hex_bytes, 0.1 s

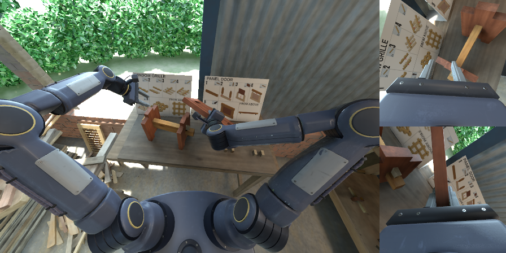R 95 457 438, -1 45 89, 48 -78 40, 24. L -230 442 533, 48 80 36, 11 36 -93, 44. Base. Camera 719, 0 78 62, 100 0 0

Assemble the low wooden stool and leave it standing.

8F37B27FE7B387A740FFF6F07E27DF792872750998800800800
